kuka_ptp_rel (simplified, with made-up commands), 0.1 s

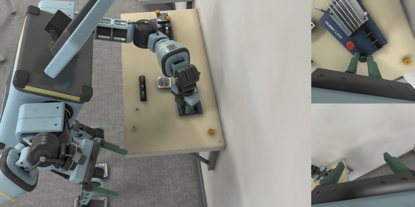R joints 115 132 -35 144 105 -65 -137, 289 -451 342, 85 -15 -51, -25 -96 -13, 110. L joints 108 0 -77 71 -104 99 108, 535 -50 36, 0 0 -100, 64 -77 0, 25. Torso joints 385. Base. Camera 386 -881 1272, 2 57 -82, 100 -8 -3

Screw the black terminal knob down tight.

L: PTP_REL {A1 -0.01, A2 0.02, A3 0.00, A4 0.03, A5 -0.01, A6 -0.01, A7 0.14}
L: GRIP(0.1)
